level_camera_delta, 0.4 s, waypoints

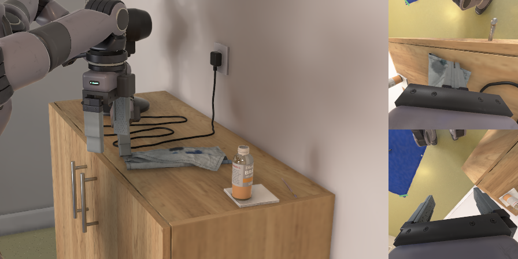R -145 367 1086, 0 100 0, 32 0 95, 94. L -167 564 1549, 12 87 -48, -21 50 84, 2. Camera 584, 1 31 95, 100 -2 0

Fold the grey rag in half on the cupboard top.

R500500500 L500500500500500500518
